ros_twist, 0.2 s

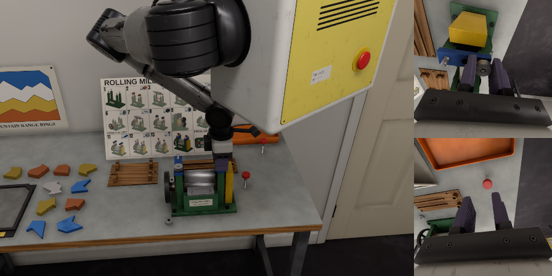R 369 -300 189, 0 0 -100, -52 -86 0, 30. L 207 19 179, 0 -1 -100, -85 53 0, 23. Base. Camera -422 521 830, 66 -48 -57, -59 -81 -1

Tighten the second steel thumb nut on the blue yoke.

right_twist: {linear: {x: 0.000, y: 0.000, z: 0.000}, angular: {x: 0.00, y: 0.00, z: 0.00}}
right_gripper: {position: 0.030}
left_twist: {linear: {x: 0.000, y: 0.000, z: 0.000}, angular: {x: 0.00, y: 0.02, z: -0.02}}
left_gripper: {position: 0.038}
cmd_vel: {linear: {x: 0.000, y: 0.000}, angular: {z: 0.00}}
